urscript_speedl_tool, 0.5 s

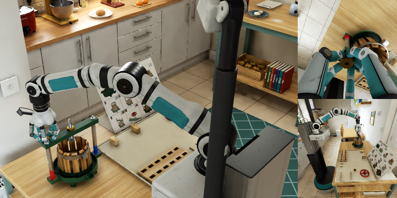R -428 987 1305, 0 100 0, 91 0 41, 26, tips 0 -22 147, 16 -14 146, 16 11 146, -4 20 146, -22 0 146. Base. Camera 1251, 0 52 85, 100 0 0

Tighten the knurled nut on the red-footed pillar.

speedl(in_tool([0.000, 0.000, 0.000, 0.00, 0.00, 0.00]), a=5)
rq_move(203)
set_thumb([0.000, -0.009, -0.001])
set_index([0.011, -0.004, 0.000])
set_middle([0.006, 0.010, -0.001])
set_ring([-0.007, 0.008, -0.002])
set_little([-0.007, -0.004, -0.001])
set_base([0.000, 0.000, 0.000])
